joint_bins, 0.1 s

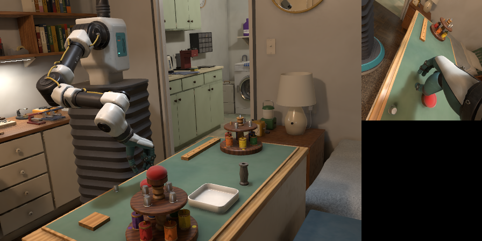R joints 1 56 81 92 -74 -76, 374 -455 67, 0 0 -100, 47 88 0, 27, tips 15 26 124, 24 67 125, 7 68 126, -10 40 66, -22 39 59. Torso joints 446. Base. Camera 886 -1386 479, -35 91 -24, 94 34 -7

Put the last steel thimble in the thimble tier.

124 134 124 137 128 119 72 128 128 128 128 128 128 128 128 128 128 128 128 128 128 128 128 128 128 128
